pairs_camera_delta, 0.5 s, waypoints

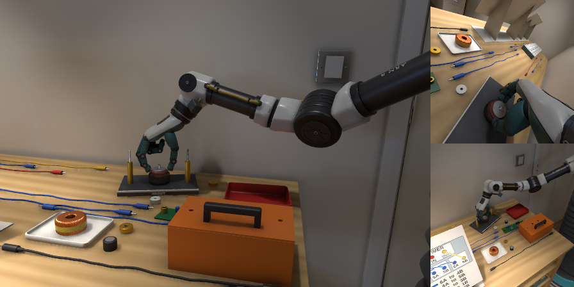R -148 59 848, -3 97 23, -99 1 -14, 42, tips 15 18 124, 24 75 125, 6 76 126, -10 40 66, -22 39 59. Base. Camera 1138, 3 -97 -23

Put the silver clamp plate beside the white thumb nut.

position x=+0 y=+4 z=+1 rotation rx=+0.3 ry=-0.3 rz=-0.3 grip=-3 thumb thumb_x=+0 thumb_y=+0 thumb_z=+0 index index_x=+0 index_y=-5 index_z=+0 middle middle_x=+0 middle_y=-6 middle_z=+0 ring ring_x=+0 ring_y=+0 ring_z=+0 little little_x=+0 little_y=+0 little_z=+0 | base forward=+0 left=+1 turn_left=+0.0
